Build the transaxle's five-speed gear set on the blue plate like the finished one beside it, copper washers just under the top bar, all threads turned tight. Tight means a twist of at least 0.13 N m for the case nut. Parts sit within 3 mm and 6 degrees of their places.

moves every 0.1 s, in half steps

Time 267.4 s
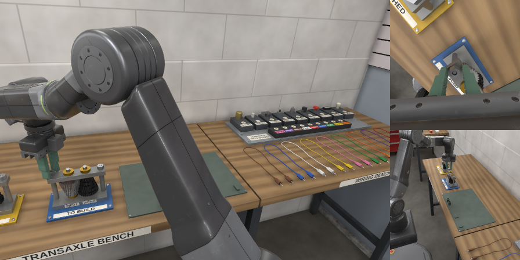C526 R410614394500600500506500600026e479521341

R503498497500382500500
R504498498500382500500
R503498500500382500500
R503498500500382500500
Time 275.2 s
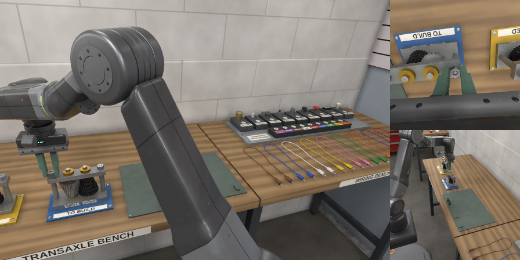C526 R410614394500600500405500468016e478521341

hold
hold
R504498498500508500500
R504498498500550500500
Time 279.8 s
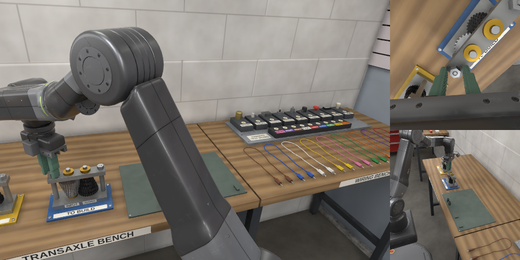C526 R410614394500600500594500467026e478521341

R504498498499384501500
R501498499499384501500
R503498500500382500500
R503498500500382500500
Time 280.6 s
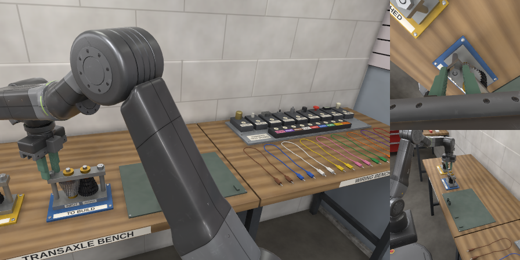C526 R410614394500600500516500599026e478521341

R504498498500382500500
R503498497500382500500
R501498499500382500500
R503498500500382500500
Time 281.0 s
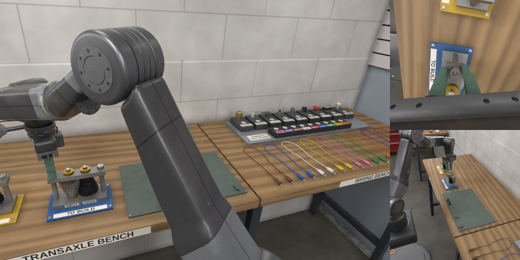C526 R410614394500600500435500576026e478521341

R503498500500384500500
R503498500501384501500
R501498499501382501500
R503498497500390500500
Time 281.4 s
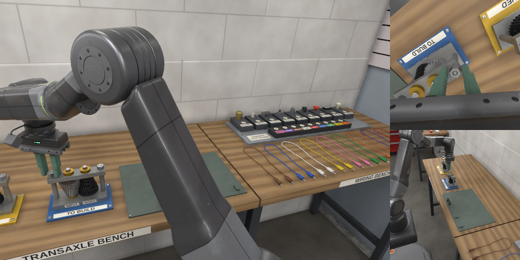C526 R410614394500600500400500499026e478521341

R503498500500432500500
R503498500500474500474
hold
hold
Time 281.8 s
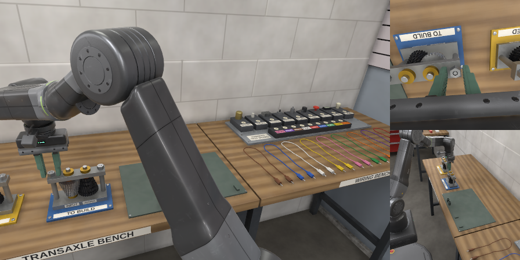C526 R410614394500600500405500468026e478521341

hold
hold
hold
R503498500500508500500
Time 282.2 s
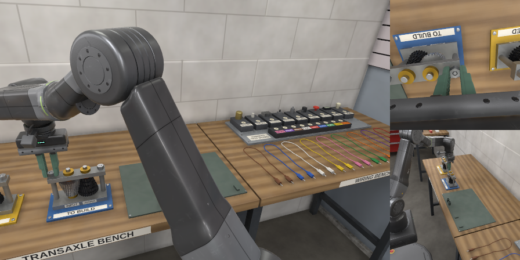C526 R410614394500600500405500468016e478521341

R503498500500548500500
R503498500500590500500
R503498500500608500500
R503498500501612501500
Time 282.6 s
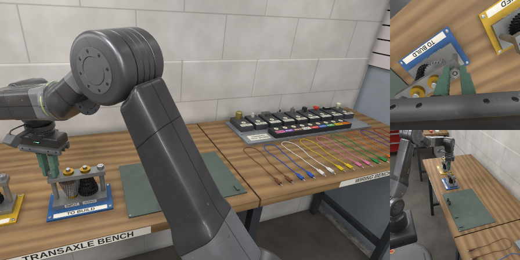C526 R410614394500600500402500522016e478521341

R503498500501612501500
R503498500500612500500
R503498500500612500500
R503498500500612500500
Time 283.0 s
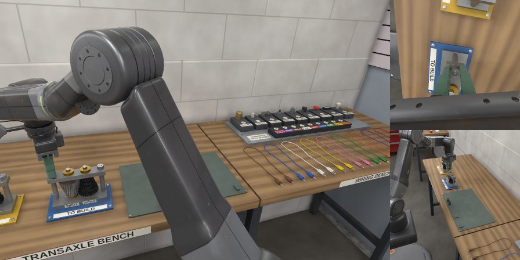C526 R410614394500600500451500587016e478521341

R503498500500614500500
R503498500500614500500
R503498500500612500500
R503498500500612500500
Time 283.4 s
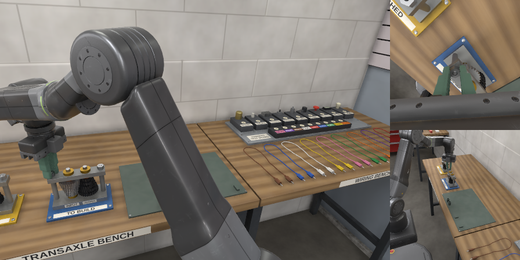C526 R410614394500600500532500595016e478521341

R503498500500612500500
R503498500500612500500
R503498500500614500500
R503498500500614500500
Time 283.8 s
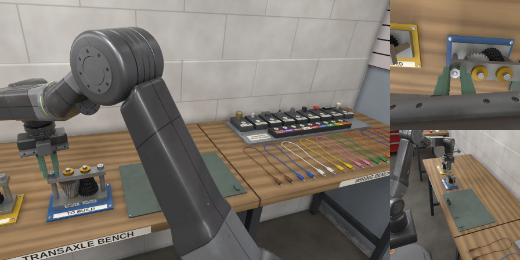C526 R410614394500600500592500539016e478521341

R503498500500612500500
R503498500500612500500
R503498500501612501500
R503498500501610501500
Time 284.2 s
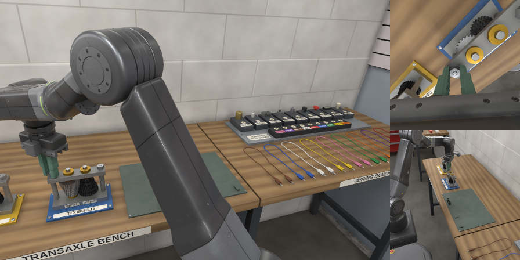C526 R410614394500600500591500458016e478521341

R503498500500600500500
R503498500500582500500
R503498500500550500500
hold
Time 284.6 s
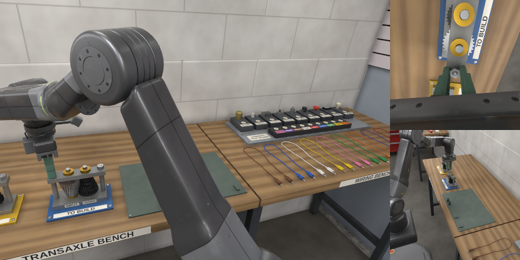C526 R410614394500600500554500416016e478521341

hold
hold
R503498500501518501500
R503498500501530501500
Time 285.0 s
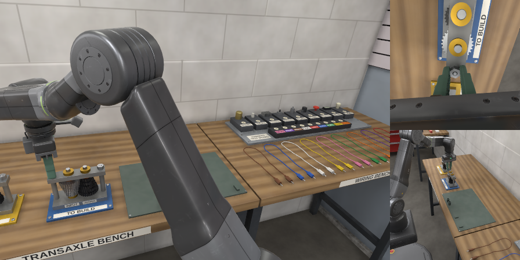C526 R410614394500600500549500413016e478521341

R503498500500524500500
R501498499500512500500
hold
hold
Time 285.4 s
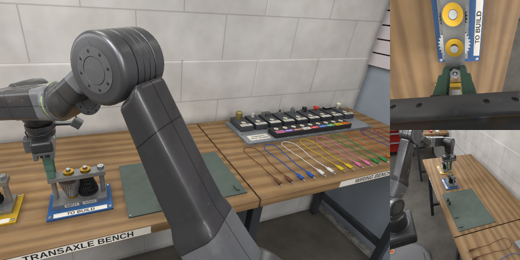C526 R410614394500600500540500409017e478521341

R501498499500502500510
hold
hold
hold
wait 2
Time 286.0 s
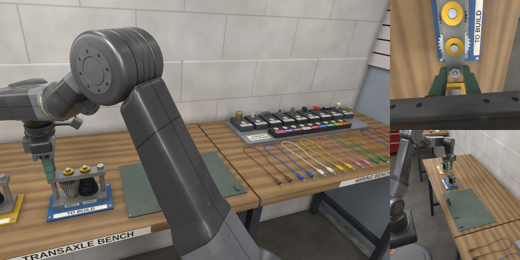C526 R410614394500600500540500408027e478521341

R506478497
R507456493
R510434480
R514420467500500500540
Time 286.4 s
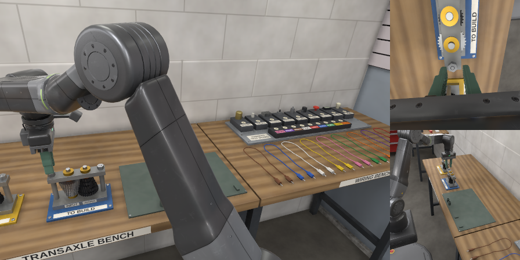C526 R411606392500600500540500408027e481518339

R519412455500500500540
R522414449500500500540
R522426452500500500540
R519442455500500500540
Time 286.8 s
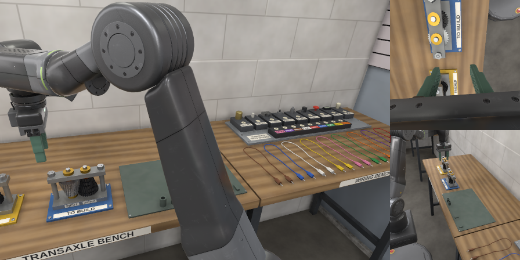C526 R415589382500600500540500408063e491512332

R514470470500500500540
R509494481500500500540
R505504494499500499540
R504502498500500500531
